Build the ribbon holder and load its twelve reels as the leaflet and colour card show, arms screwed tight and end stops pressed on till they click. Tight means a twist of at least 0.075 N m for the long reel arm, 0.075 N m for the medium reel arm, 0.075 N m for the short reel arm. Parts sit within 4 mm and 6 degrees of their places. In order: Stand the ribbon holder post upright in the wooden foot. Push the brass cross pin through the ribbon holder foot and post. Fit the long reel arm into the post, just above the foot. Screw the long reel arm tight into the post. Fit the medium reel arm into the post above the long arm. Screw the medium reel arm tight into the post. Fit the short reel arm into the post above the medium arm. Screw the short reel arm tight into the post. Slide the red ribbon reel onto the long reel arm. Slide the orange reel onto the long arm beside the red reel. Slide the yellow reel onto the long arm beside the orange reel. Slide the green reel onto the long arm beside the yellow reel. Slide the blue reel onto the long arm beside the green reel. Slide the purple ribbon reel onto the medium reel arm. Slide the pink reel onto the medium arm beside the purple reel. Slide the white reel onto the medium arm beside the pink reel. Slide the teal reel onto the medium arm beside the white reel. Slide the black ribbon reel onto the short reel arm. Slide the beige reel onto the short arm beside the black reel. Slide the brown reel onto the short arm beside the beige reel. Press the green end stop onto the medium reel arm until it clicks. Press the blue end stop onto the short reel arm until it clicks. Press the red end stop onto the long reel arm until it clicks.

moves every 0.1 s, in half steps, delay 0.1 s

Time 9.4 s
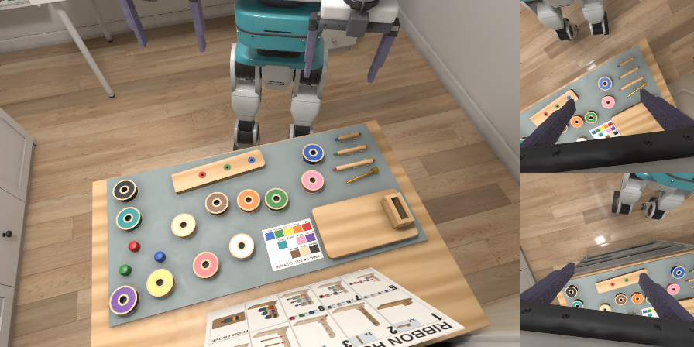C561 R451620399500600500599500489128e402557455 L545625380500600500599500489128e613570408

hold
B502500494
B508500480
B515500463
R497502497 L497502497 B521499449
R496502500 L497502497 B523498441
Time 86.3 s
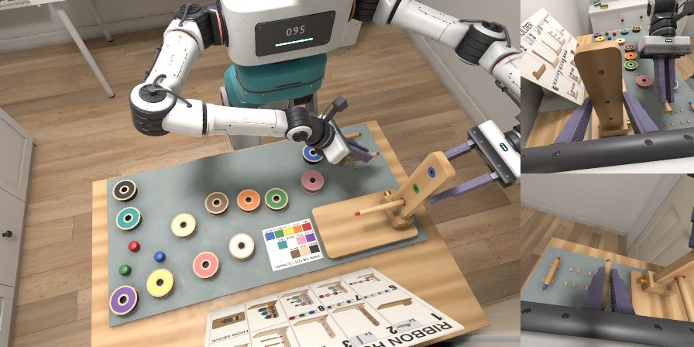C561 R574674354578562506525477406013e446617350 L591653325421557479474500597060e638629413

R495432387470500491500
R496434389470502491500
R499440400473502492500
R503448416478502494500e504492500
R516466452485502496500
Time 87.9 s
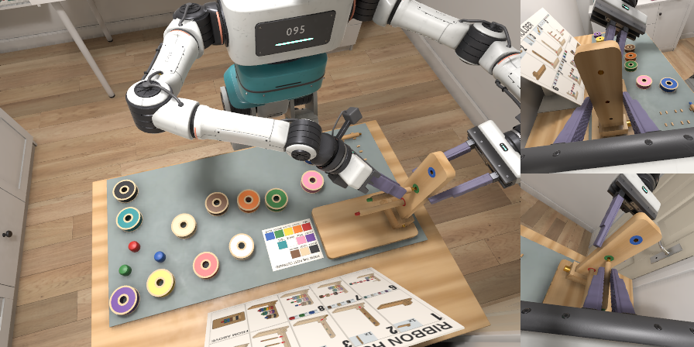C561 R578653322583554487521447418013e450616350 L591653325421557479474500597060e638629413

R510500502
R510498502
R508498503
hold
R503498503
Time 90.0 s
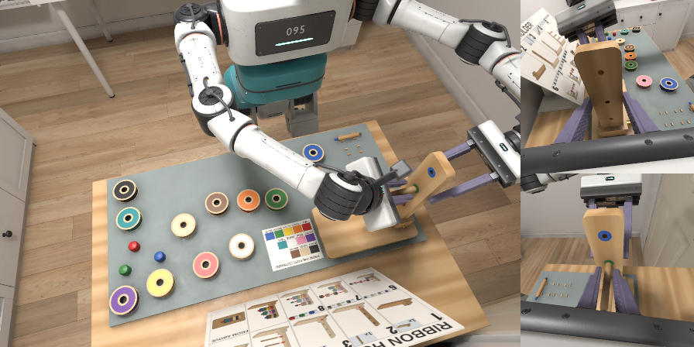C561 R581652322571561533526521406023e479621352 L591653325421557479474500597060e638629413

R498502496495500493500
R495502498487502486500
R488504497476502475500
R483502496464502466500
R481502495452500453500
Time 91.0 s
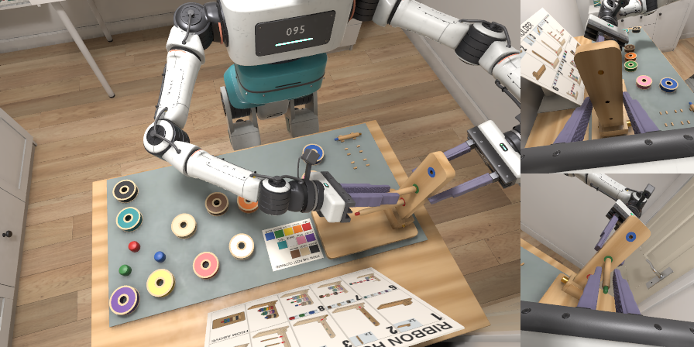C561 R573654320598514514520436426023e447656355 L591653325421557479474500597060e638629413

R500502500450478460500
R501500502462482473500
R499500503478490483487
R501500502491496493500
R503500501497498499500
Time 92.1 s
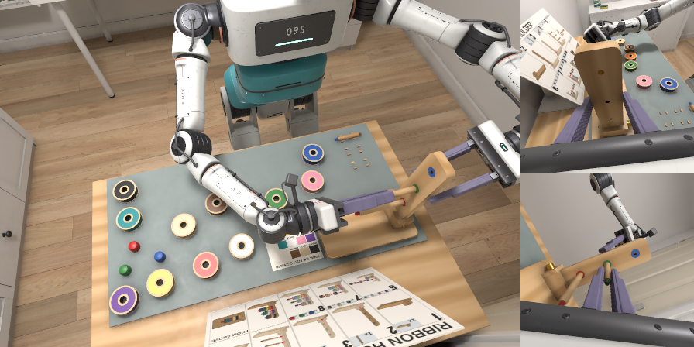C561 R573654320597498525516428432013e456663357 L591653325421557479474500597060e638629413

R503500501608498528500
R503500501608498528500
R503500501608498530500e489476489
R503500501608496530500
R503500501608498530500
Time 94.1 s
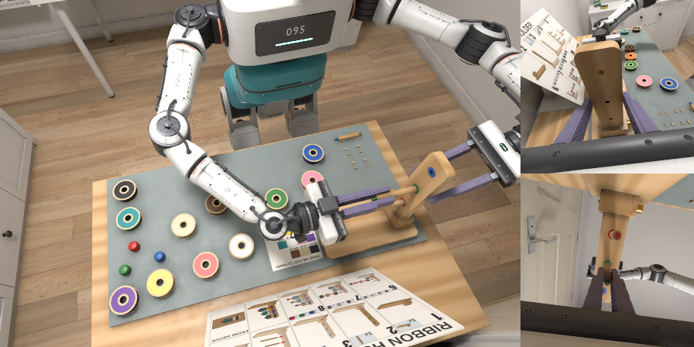C561 R573654320597498525475472593013e452638349 L591653325421557479474500597060e638630413

R501500502562498517507
R500502500520498507500
R502500499503500501500
hold
R500500500
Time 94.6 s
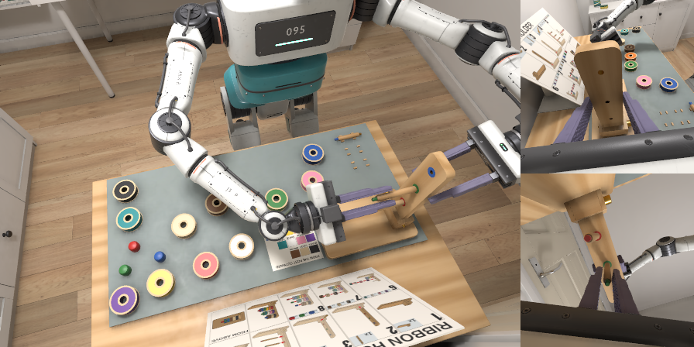C561 R574654320597498525476454585020e452636349 L591653325421557479474500597060e638629413

R498500501490500498500
R498500501453500487500
R500500500414502478500
R499502498397502472500
R500500500392502470500
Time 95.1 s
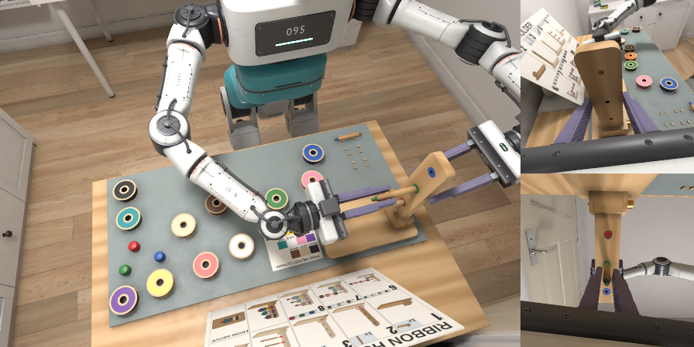C561 R573654320597498526474508596020e452640350 L591653325421557479474500597060e638629413

R500500500392502470500e496520506
R500500500392504470500
R499500498392504470500
R500502500394502471500
R500500500394502471500
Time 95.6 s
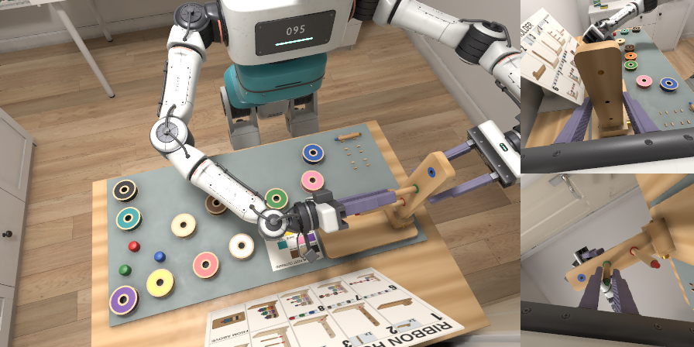C561 R573654320597498526491591541020e451647351 L591653325421557479474500597060e638629413

R500500500392502470500
R500500500392502470500
R500500500392502470500e502518506
R500500500393502469500
R500498500393502469500
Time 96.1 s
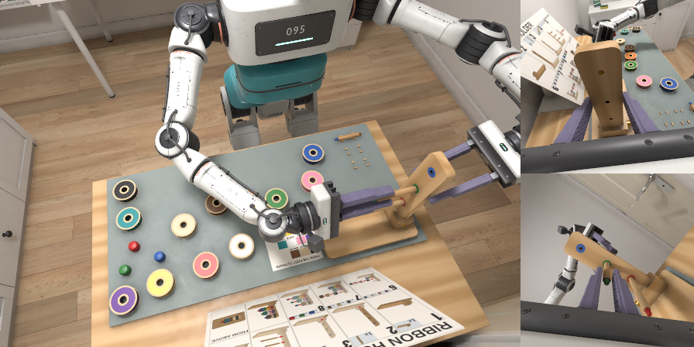C561 R573654320597498526519574436020e452653353 L591653325421557479474500597060e638629413

R500500500392504472500
R500500500392504472500
R500500500392502470500
R500500500392500470500
R500500500394502471500
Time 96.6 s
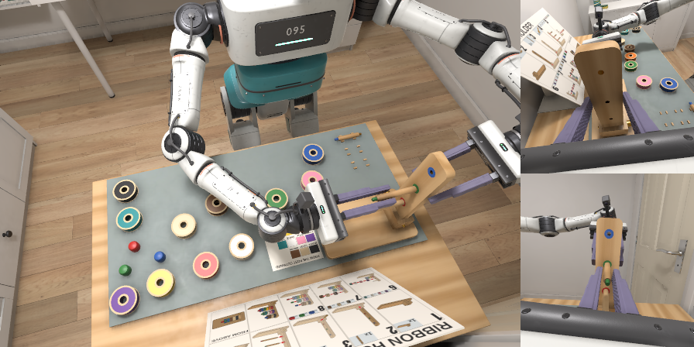C561 R573654320597498526525488404020e455659355 L591653325421557479474500597060e638629413

R500500500394502471500e508516508
R500500500392502470500
R499500498399502472489
R500500500438502483500
R500500500478500494500
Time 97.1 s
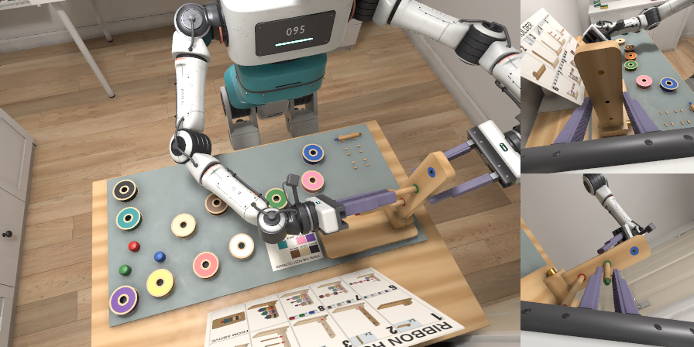C561 R573654320597498526511415449020e457664358 L591653325421557479474500597060e638629413

R500500500
hold
hold
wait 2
R501500502547500513500
R501500502591498524500
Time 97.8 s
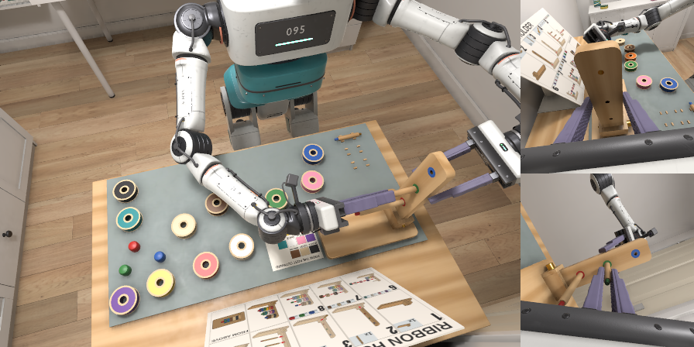C561 R573654320597498526512416447013e457663357 L591653325421557479474500597060e638629413

R502500499606498529500e487478490
R503500501608498530500
R501500502608498530500
R500500500608498528500
R502500499608496528500
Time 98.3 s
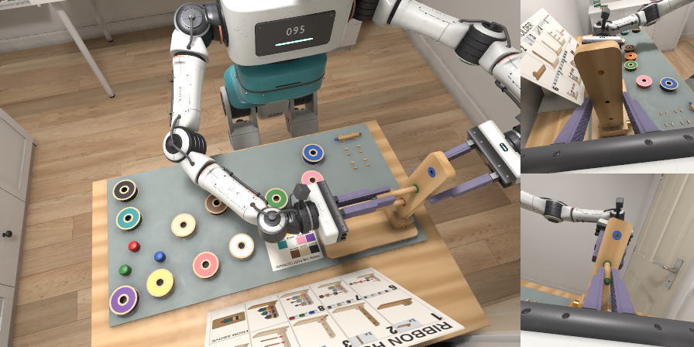C561 R573654320597498525525504403013e454658355 L591653325421557479474500597060e638629413

R502500499608496530500
R503500501608498530500e489470489
R501500502608498530500
R500500500607498531500
R502500499607496531500
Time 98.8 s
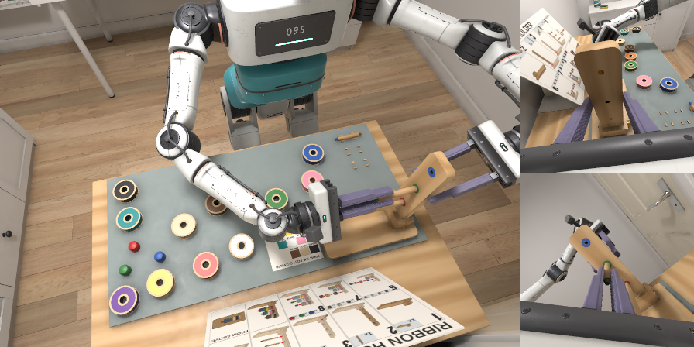C561 R573654320597497525514589457013e452651353 L591653325421557479474500597060e638629413

R502500499608496530500
R501500502608498530500
R501500502607498531500
R502500499608498530500
R502500499608498530500
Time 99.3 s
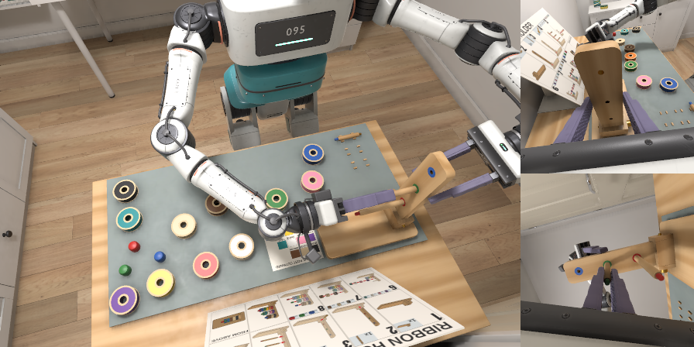C561 R573654320597498525485576563013e451645351 L591653325421557479474500597060e638630413

R502502499606498529500e502472495
R500502500608498528500
R501502502608496530500
R503500501608496530500
R503500501599498529510
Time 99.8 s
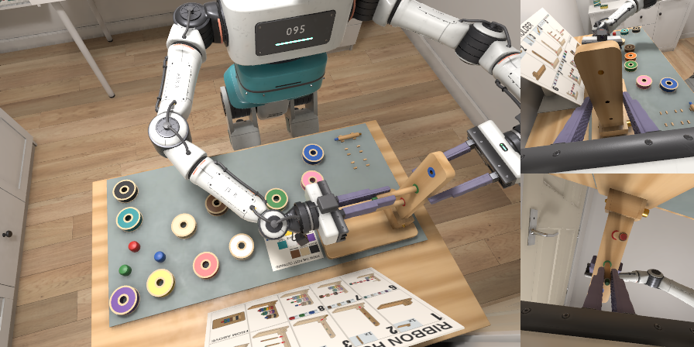C561 R573654320597498526474492596013e452638350 L591653325421557479474500597060e638629413

R501502502562498517507
R500502500522500506500
hold
R500498500492500497500
R500498500453500487500
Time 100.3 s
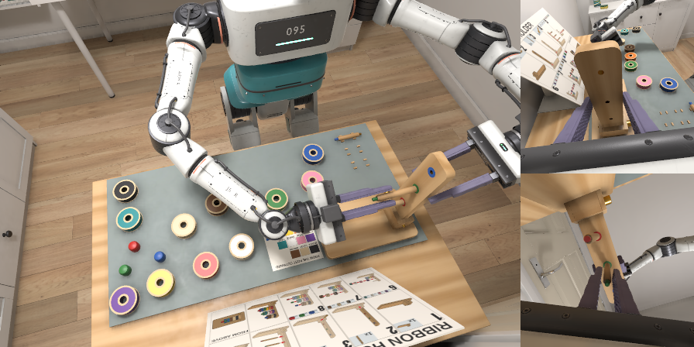C561 R574654320597498525477454586020e452637349 L591653325421557479474500597060e638629413

R500500500414502478500e498510501
R499500498395502473500
R500500500392502470500
R500500500392502470500
R500500500392504470500
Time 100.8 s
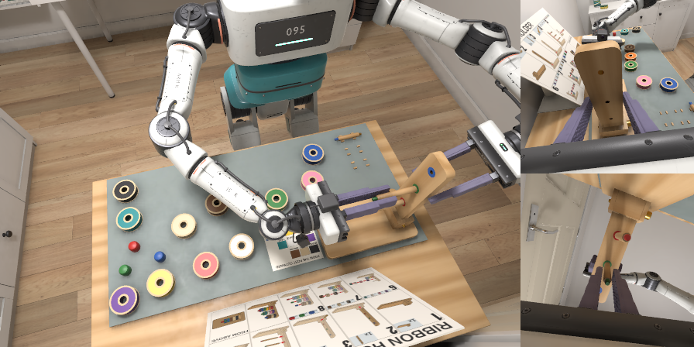C561 R574654320597498526478548585020e452642350 L591653325421557479474500597060e638629413

R500500500392504470500
R499502498392502472500
R500500500392502472500
R500500500393502469500
R500500500393502469500e505524507
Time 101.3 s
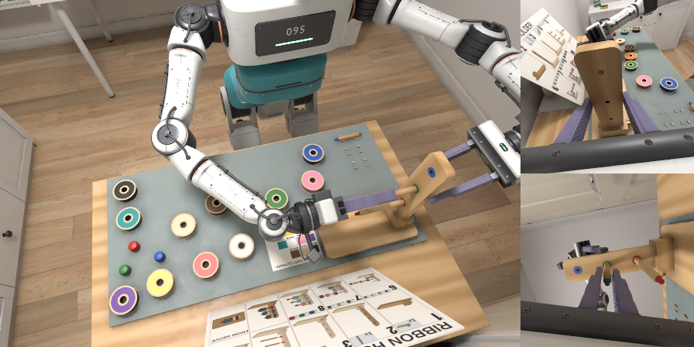C561 R574654320597498526502600501020e452650352 L591653325421557479474500597060e638629413

R500500500392502470500
R500500500392502470500
R500500500394502471500
R500500500394502471500
R501500502392502470500e505518507
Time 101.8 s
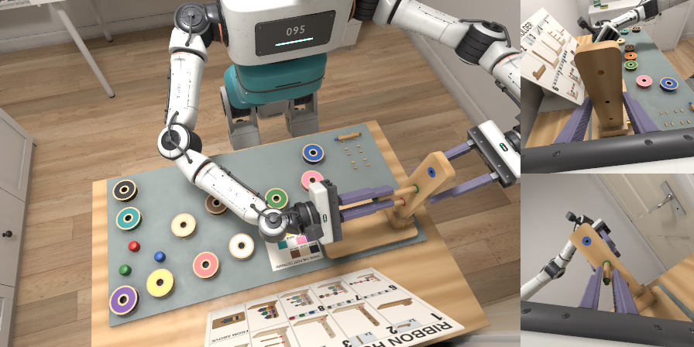C561 R574654320597498526523550417020e453656354 L591653325421557479474500597060e638629413

R500500500392504470500
R499498498392502470500
R500500500392502470500
R500502500392502470500
R500500500392502472500
